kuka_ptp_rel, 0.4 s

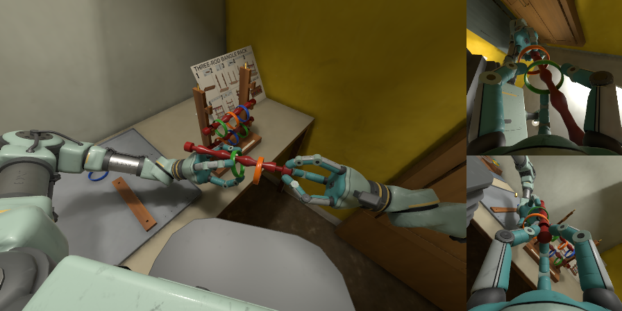R joints 83 67 -106 138 33 21 101, 344 -61 249, 13 99 4, 96 -14 25, 19, tips 0 -16 146, 14 9 146, -17 10 146. L joints 75 57 -115 120 25 60 -96, 363 68 222, 2 -93 37, 99 8 15, 64, tips 0 39 146, 34 -20 147, -36 -21 146. Torso joints 299. Base. Head 12 48. Camera 102 16 552, 65 14 -75, 21 -98 0

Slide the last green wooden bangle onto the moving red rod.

R: GRIP(4.0)
R: SET_thumb({thumb_x 0.0, thumb_y -1.0, thumb_z 0.0})
R: SET_middle({middle_x -0.5, middle_y 0.0, middle_z 1.0})
L: GRIP(69.5)
L: SET_thumb({thumb_x 0.0, thumb_y 4.1, thumb_z 0.4})
L: SET_index({index_x 3.6, index_y -2.2, index_z 0.5})
L: SET_middle({middle_x -3.6, middle_y -2.4, middle_z 0.5})
